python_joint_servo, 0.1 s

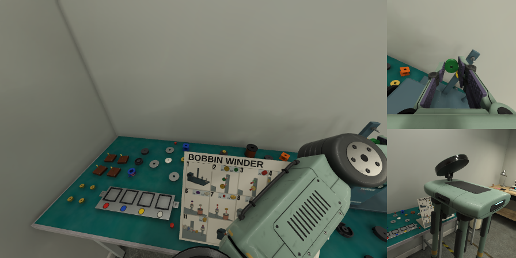R joints 42 112 117 67 136 101 -133, 669 -588 241, 99 7 -15, 13 -89 45, 28. Torso joints 608. Base. Camera 243 12 554, 80 11 -58, 14 -99 0
arm.servo_j([0.733, 1.962, 2.049, 1.173, 2.369, 1.756, -2.325])
arm.gripper.move(0.028)
torso.move(0.608)
base.move(0.000, 0.000, 0.000)

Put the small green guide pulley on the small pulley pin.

arm.servo_j([0.841, 1.905, 2.119, 1.015, 2.487, 1.689, -2.335])
arm.gripper.move(0.020)
